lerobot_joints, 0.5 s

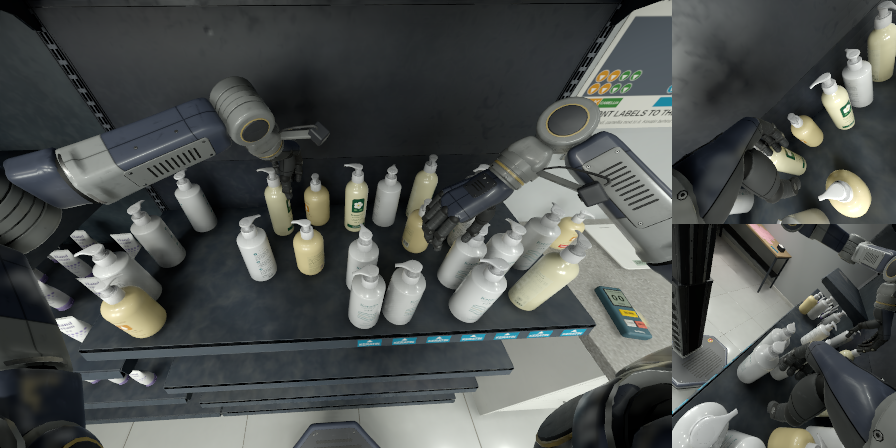R joints 63 84 -68 89 120 -99 -67, 415 -246 221, 0 1 -100, -18 98 0, 48, tips 15 15 124, 21 79 126, 4 78 125, -12 79 122, -27 81 109. L joints 29 102 -82 85 74 -74 50, 580 71 241, -1 0 -100, -98 17 1, 48, tips 15 -15 124, 21 -79 125, 4 -78 126, -13 -79 121, -28 -81 110. Torso joints 833. Base. Camera 114 -6 595, 69 -3 -72, -5 -100 0
{"right_j1.pos": 62.9, "right_j2.pos": 84.3, "right_j3.pos": -67.9, "right_j4.pos": 88.8, "right_j5.pos": 119.9, "right_j6.pos": -99.4, "right_j7.pos": -66.9, "right_grip.pos": 50, "right_thumb_x.pos": 15.0, "right_thumb_y.pos": 15.2, "right_thumb_z.pos": 124.5, "right_index_x.pos": 21.3, "right_index_y.pos": 78.9, "right_index_z.pos": 125.8, "right_middle_x.pos": 4.2, "right_middle_y.pos": 78.3, "right_middle_z.pos": 125.0, "right_ring_x.pos": -12.5, "right_ring_y.pos": 78.8, "right_ring_z.pos": 122.0, "right_little_x.pos": -27.2, "right_little_y.pos": 80.7, "right_little_z.pos": 108.8, "left_j1.pos": 28.8, "left_j2.pos": 101.6, "left_j3.pos": -82.4, "left_j4.pos": 85.2, "left_j5.pos": 73.9, "left_j6.pos": -73.8, "left_j7.pos": 50.0, "left_grip.pos": 50, "left_thumb_x.pos": 15.2, "left_thumb_y.pos": -15.2, "left_thumb_z.pos": 124.2, "left_index_x.pos": 21.1, "left_index_y.pos": -78.5, "left_index_z.pos": 125.1, "left_middle_x.pos": 4.2, "left_middle_y.pos": -78.0, "left_middle_z.pos": 125.8, "left_ring_x.pos": -12.5, "left_ring_y.pos": -78.6, "left_ring_z.pos": 121.1, "left_little_x.pos": -27.8, "left_little_y.pos": -80.8, "left_little_z.pos": 109.6, "t1.pos": 832.9, "forward.pos": 0.0, "left.pos": 0.0, "turn_left.pos": 0.0}

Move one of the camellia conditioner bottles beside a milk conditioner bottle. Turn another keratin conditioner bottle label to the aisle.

{"right_j1.pos": 50.2, "right_j2.pos": 93.2, "right_j3.pos": -77.0, "right_j4.pos": 87.1, "right_j5.pos": 130.4, "right_j6.pos": -106.0, "right_j7.pos": -89.9, "right_grip.pos": 50, "right_thumb_x.pos": 15.0, "right_thumb_y.pos": 15.5, "right_thumb_z.pos": 124.5, "right_index_x.pos": 21.0, "right_index_y.pos": 79.3, "right_index_z.pos": 125.8, "right_middle_x.pos": 4.1, "right_middle_y.pos": 79.1, "right_middle_z.pos": 124.9, "right_ring_x.pos": -12.5, "right_ring_y.pos": 79.0, "right_ring_z.pos": 122.1, "right_little_x.pos": -27.6, "right_little_y.pos": 80.6, "right_little_z.pos": 109.2, "left_j1.pos": 28.9, "left_j2.pos": 99.1, "left_j3.pos": -80.2, "left_j4.pos": 65.3, "left_j5.pos": 80.0, "left_j6.pos": -68.3, "left_j7.pos": 24.1, "left_grip.pos": 50, "left_thumb_x.pos": 14.8, "left_thumb_y.pos": -14.4, "left_thumb_z.pos": 124.2, "left_index_x.pos": 21.9, "left_index_y.pos": -79.2, "left_index_z.pos": 125.2, "left_middle_x.pos": 4.3, "left_middle_y.pos": -78.0, "left_middle_z.pos": 125.7, "left_ring_x.pos": -12.5, "left_ring_y.pos": -78.7, "left_ring_z.pos": 121.2, "left_little_x.pos": -28.1, "left_little_y.pos": -80.5, "left_little_z.pos": 109.4, "t1.pos": 830.6, "forward.pos": 0.1, "left.pos": 0.1, "turn_left.pos": 0.0}
